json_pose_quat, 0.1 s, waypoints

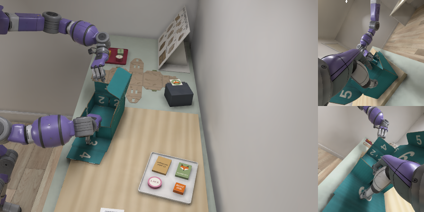R 580 -120 52, 3 28 -96, 10 95 28, 30, tips 19 -1 125, 20 47 63, 5 40 64, -12 38 60. L 573 147 135, 30 -44 -85, 27 89 -37, 24, tips 15 -19 124, 15 -72 126, 6 -43 74, -10 -40 66. Base. Camera 794 -1257 1038, 4 81 -58, 99 3 10
{"right": {"position": [0.580, -0.120, 0.052], "rotation": [0.010, 0.053, 0.989, 0.141], "gripper": 0.030, "thumb": [0.019, -0.001, 0.125], "index": [0.020, 0.047, 0.063], "middle": [0.005, 0.040, 0.064], "ring": [-0.012, 0.038, 0.060]}, "left": {"position": [0.573, 0.147, 0.135], "rotation": [0.179, 0.100, 0.955, -0.213], "gripper": 0.024, "thumb": [0.015, -0.019, 0.124], "index": [0.015, -0.072, 0.126], "middle": [0.006, -0.043, 0.074], "ring": [-0.010, -0.040, 0.066]}, "base": [0.000, 0.000, 0.000]}

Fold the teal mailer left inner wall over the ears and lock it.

{"right": {"position": [0.577, -0.120, 0.039], "rotation": [-0.007, 0.055, 0.990, 0.134], "gripper": 0.028, "thumb": [0.019, -0.002, 0.125], "index": [0.022, 0.043, 0.065], "middle": [0.004, 0.040, 0.064], "ring": [-0.010, 0.038, 0.066]}, "left": {"position": [0.579, 0.118, 0.123], "rotation": [0.132, 0.091, 0.959, -0.235], "gripper": 0.025, "index": [0.015, -0.074, 0.126], "middle": [0.006, -0.043, 0.075], "ring": [-0.010, -0.040, 0.065]}, "base": [0.000, 0.001, 0.000]}
